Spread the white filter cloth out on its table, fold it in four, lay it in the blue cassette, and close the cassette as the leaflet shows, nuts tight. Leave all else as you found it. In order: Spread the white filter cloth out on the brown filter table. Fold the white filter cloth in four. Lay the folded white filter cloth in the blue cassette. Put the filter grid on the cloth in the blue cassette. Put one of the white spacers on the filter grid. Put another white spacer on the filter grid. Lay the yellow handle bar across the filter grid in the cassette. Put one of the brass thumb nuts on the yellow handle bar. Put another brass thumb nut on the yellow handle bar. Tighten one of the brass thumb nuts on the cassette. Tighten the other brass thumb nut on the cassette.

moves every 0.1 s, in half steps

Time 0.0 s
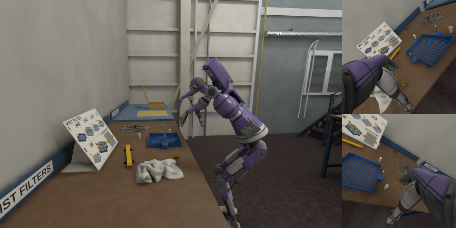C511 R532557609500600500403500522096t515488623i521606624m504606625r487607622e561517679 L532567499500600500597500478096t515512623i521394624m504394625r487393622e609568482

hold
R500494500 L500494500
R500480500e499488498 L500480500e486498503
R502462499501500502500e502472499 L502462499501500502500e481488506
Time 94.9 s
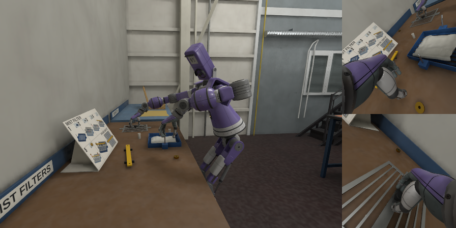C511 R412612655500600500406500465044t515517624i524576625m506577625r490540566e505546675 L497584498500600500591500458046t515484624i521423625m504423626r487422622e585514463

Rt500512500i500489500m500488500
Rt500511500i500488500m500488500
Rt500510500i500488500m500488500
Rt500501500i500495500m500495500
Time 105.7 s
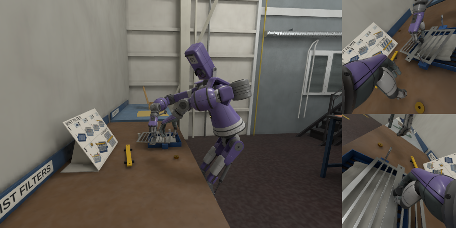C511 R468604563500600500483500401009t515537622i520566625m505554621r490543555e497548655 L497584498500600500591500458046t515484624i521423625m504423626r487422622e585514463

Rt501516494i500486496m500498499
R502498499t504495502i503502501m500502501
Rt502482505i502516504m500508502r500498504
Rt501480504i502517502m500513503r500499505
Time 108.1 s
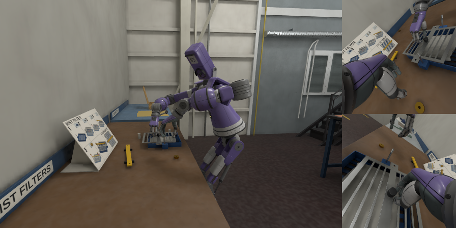C511 R470604563500600500483500401011t516535623i523562625m506560624r490540565e498548656 L497584498500600500591500458046t515484624i521423625m504423626r487422622e585514463

Rt501511496i499494498m500495498r500500498
Rt499491503i501504502m500505502r500500501
Ri501503502
Rt499487503i501507502m500508502
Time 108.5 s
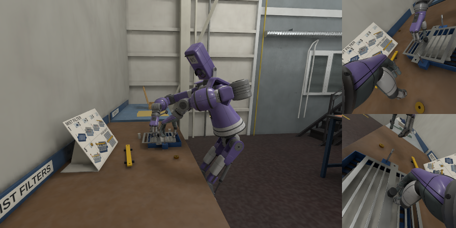C511 R470604563500600500483500401014t515533624i524563625m506562625r490540565e498548656 L497584498500600500591500458046t515484624i521423625m504423626r487422622e585514463

Rt500487501i500509500m500510501
Rt500486500i500512500m500512500
Rm500509500
Rt500495500
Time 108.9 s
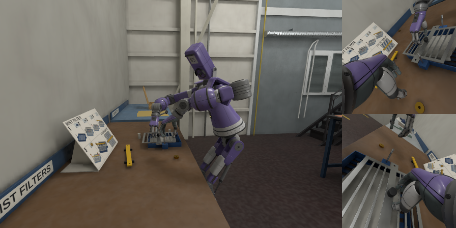C511 R470604563500600500483500401041t515519624i524575626m506575625r490540566e498548656 L497584498500600500591500458046t515484624i521423625m504423626r487422622e585514463

hold
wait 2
R497498499
hold
hold
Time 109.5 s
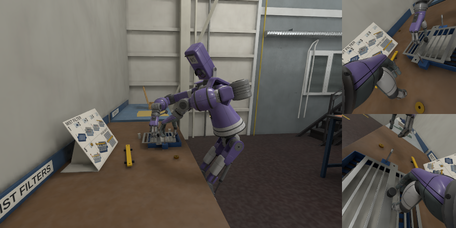C511 R470604563500600500483500401042t515518624i524575626m506575625r490540566e498547656 L497584498500600500591500458046t515484624i521423625m504423626r487422622e585514463

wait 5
R510500501e498492505
R522500502
R528500501
R528500501
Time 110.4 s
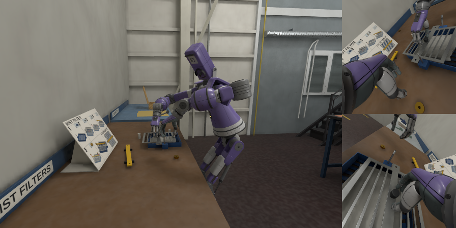C511 R473604563500600500483500401042t515518624i524575626m506575625r490540566e498547657 L497584498500600500591500458046t515484624i521423625m504423626r487422622e585514463

hold
R507500501
hold
hold
Rt500504500i500497500m500497500
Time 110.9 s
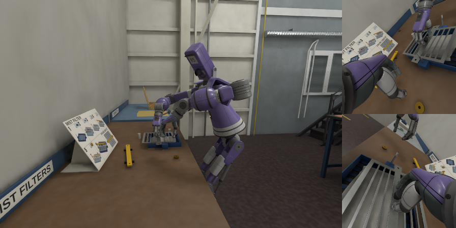C511 R476604563500600500483500401042t515518624i524575626m506575625r490540566e498547658 L497584498500600500591500458046t515484624i521423625m504423626r487422622e585514463

Rt500507500i500495500m500495500
Ri500494500m500495500
Rt500505500i500494500m500495500
Rt500504500i500494500m500495500
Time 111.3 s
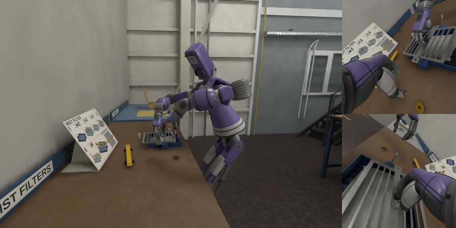C511 R476604563500600500483500401029t515525624i524569626m506569625r490540566e498547658 L497584498500600500591500458046t515484624i521423625m504423626r487422622e585514463

Rt500504500i500494500m500495500
Rt500504500i500494500m500495500
Rt500504500i500494500m500495500
Rt500504500i500499500m500495500
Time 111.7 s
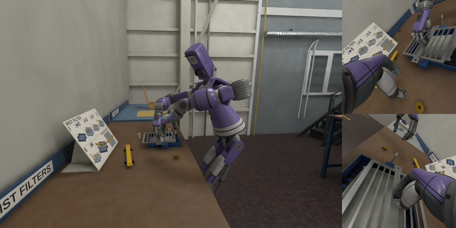C511 R476604563500600500483500401019t515529625i524562626m506563626r490540566e498547658 L497584498500600500591500458046t515484624i521423625m504423626r487422622e585514463

Rt500501500i500497500m500499500
R500500500t501508498i499495498m500498498r500500499
Rt501514496i498491497m500495497r500500497
Rt501513496i498492497
R502500499t501513496i499491497m500494498r500500497
Rr500500497
Rt502514496
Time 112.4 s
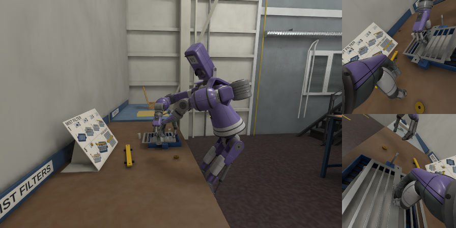C511 R476604563500600500483500401017t515530624i525561625m507562625r490540562e498547658 L497584498500600500591500458046t515484624i521423625m504423626r487422622e585514463

Ri498492498r500500497
Rm499494498
Rt502515496r500501497
hold
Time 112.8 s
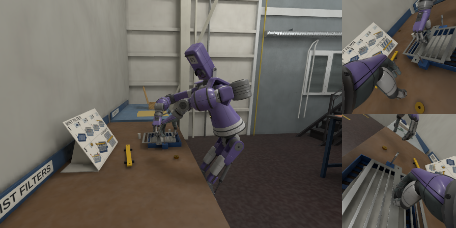C511 R476604563500600500483500401016t515530624i524561626m506562625r490541558e498547658 L497584498500600500591500458046t515484624i521423625m504423626r487422622e585514463

Ri498491497r500501498
Rt503516495m500494498r500501499
Rr500501499
Rm500493497r500502499
hold
R500498500t503517495
R500492500i498490497
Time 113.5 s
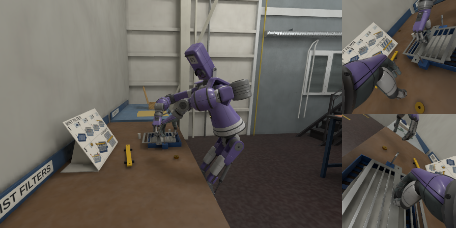C511 R476604563500600500483500401016t515530624i524561626m506562625r490544556e498547658 L497584498500600500591500458046t515484624i521423625m504423626r487422622e585514463

R500480500t503518494
R499458498
R499440498
R499424498
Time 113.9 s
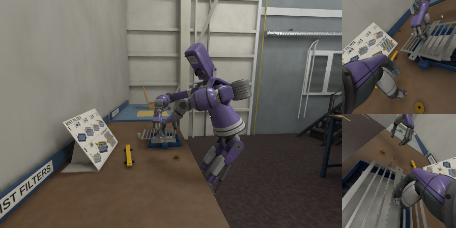C511 R476595563500600500483500401016t516531624i524561626m506562625r490544556e497544659 L497584498500600500591500458046t515484624i521423625m504423626r487422622e585514463

R504422500
R516432500e494462506
R533456502e498470508
R547478502
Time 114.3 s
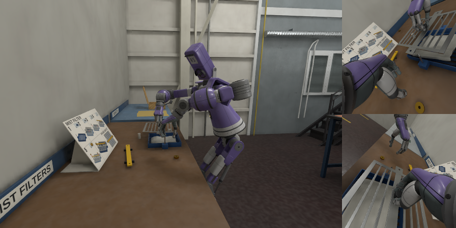C511 R479584563500600500483500401016t516531624i524561626m506562625r490544556e496537660 L497584498500600500591500458046t515484624i521423625m504423626r487422622e585514463

R551490502
R535498501t501517495i498489496
hold
hold
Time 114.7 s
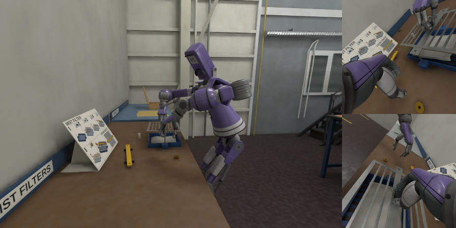C511 R486583563500600500483500401016t515530624i524561626m506562625r490544556e497536661 L497584498500600500591500458046t515484624i521423625m504423626r487422622e585514463

hold
R500506500499492498500
R500514500496488497500
R498512501
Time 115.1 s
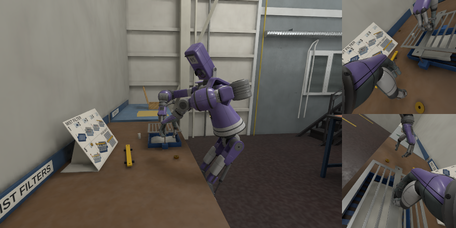C511 R486585563501600499488499401016t515530624i524561626m506562625r490544556e497537661 L497584498500600500591500458046t515484624i521423625m504423626r487422622e585514463

hold
R500498500
R502498499500498500500
hold
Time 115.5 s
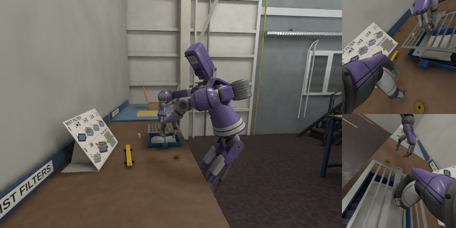C511 R486585563501600499489499401016t515530624i524561626m506562625r490544556e497538662 L497584498500600500591500458046t515484624i521423625m504423626r487422622e585514463

hold
R501498502500504500500
R501498502500506500500
hold
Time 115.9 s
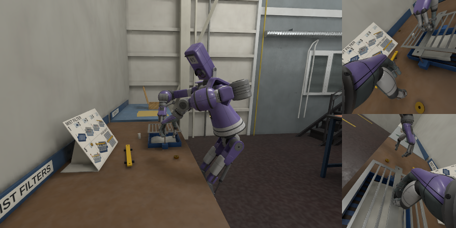C511 R486585564501600499487499401016t515530624i524561626m506562625r490544556e497538662 L497584498500600500591500458046t515484624i521423625m504423626r487422622e585514463

hold
R500502500
R500504500
R500508500
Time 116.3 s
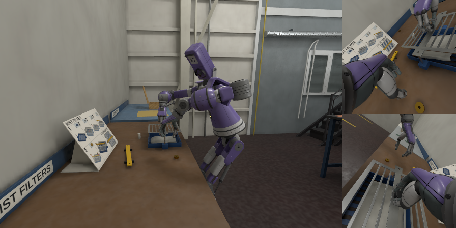C511 R486586564501600498487499401016t515530624i524561626m506562625r490544556e497538662 L497584498500600500591500458046t515484624i521423625m504423626r487422622e585514463

R500508500
hold
hold
hold
R500508500
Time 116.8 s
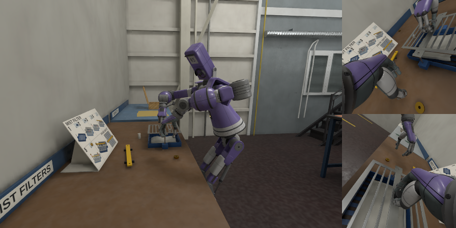C511 R486587564501600498487499401016t515530624i524561626m506562625r490544556e497539662 L497584498500600500591500458046t515484624i521423625m504423626r487422622e585514463

R500518500501502502500
R502522499
R502520499
R500512500
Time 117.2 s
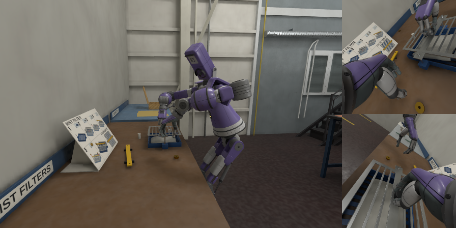C511 R486591563501600499486499401016t515530624i524561626m506562625r490544556e498541662 L497584498500600500591500458046t515484624i521423625m504423626r487422622e585514463

hold
hold
hold
hold
